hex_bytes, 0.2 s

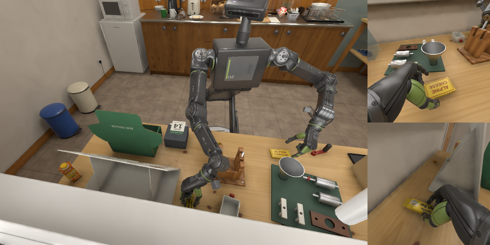R 11 732 246, -5 88 -47, -100 -1 9, 14, tips 16 26 124, 15 66 125, 6 44 69, -9 40 61, -21 40 55. L 531 698 495, -54 84 5, 10 1 99, 50, tips 15 -2 124, 15 -91 125, 6 -43 75, -10 -40 67, -21 -39 59. Base. Camera 756, -1 71 70, 100 2 0

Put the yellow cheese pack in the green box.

800800800800800800FFB8008008008008008008018017E98018007EE7F98017EF7F780082280080080079E800800800800800800800800800800800800800800800800800800
